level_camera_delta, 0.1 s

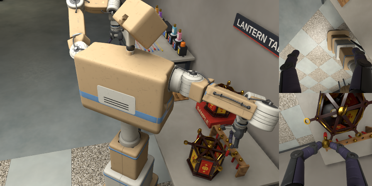R 508 934 769, 1 100 2, 10 -2 99, 14, tips 0 -15 145, 0 16 146. L -131 686 1304, 0 100 0, 90 0 -44, 126, tips 0 75 146, 0 -74 147. Base. Camera 1231, 1 62 79, 100 -2 0

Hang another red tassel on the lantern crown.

R470497458500488501486t500514494i500478491 L500500500500500500500 B500500500
